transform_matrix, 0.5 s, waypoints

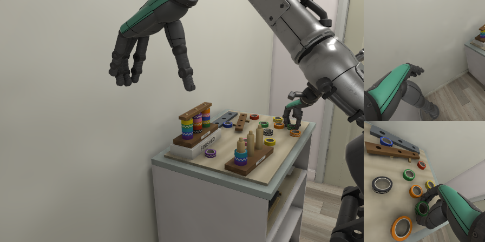R 390 -444 27, 0 0 -100, 80 -61 0, 37, tips 15 18 124, 24 70 126, 6 71 125, -10 40 66, -21 39 60. L 405 437 422, 0 0 -100, -100 0 0, 96, tips 15 12 123, 21 -106 124, 4 -106 125, -13 -107 122, -28 -104 102. Base. Camera 105 811 532, 53 -77 -36, -83 -55 -5
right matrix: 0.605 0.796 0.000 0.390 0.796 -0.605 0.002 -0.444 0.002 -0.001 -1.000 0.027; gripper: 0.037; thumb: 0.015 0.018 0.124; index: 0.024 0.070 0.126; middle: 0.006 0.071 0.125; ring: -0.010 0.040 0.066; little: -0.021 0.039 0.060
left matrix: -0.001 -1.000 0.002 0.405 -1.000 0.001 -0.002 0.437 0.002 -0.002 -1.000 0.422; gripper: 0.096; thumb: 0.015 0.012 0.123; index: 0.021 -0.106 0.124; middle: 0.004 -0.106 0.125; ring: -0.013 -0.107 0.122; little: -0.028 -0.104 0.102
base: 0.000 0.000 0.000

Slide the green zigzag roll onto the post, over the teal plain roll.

right gripper: 0.020; thumb: 0.016 0.040 0.120; index: 0.023 0.059 0.124; middle: 0.006 0.060 0.122; ring: -0.010 0.040 0.061; little: -0.021 0.040 0.055
left matrix: -0.001 -1.000 0.001 0.406 -1.000 0.001 -0.002 0.437 0.002 -0.001 -1.000 0.422
